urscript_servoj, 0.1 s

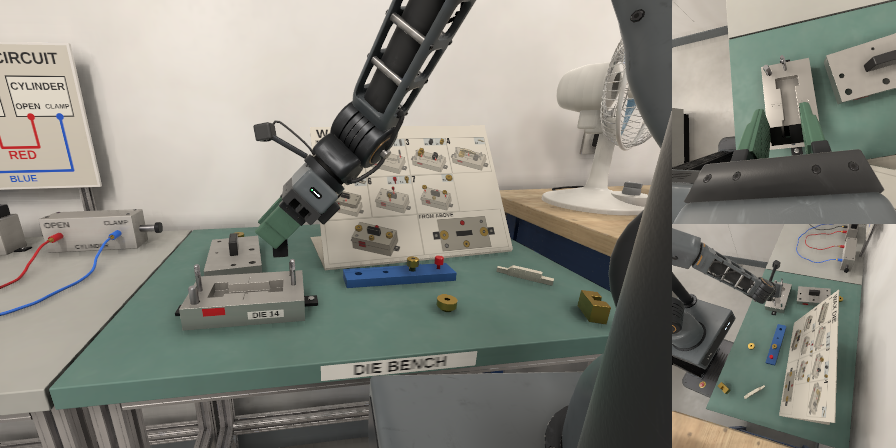R joints -30 16 123 69 45 60, 366 319 128, -9 71 -70, 99 12 -1, 38. Torso joints 455. Base. Camera -90 234 276, 95 -2 -30, -2 -100 -1
servoj([-0.5239, 0.2846, 2.1391, 1.2069, 0.7790, 1.0455])
rq_move(153)
set_torso([0.455])
set_base([0.000, 0.000, 0.0000])

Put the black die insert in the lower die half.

servoj([-0.5440, 0.3503, 2.1271, 1.2808, 0.7477, 0.9745])
rq_move(255)
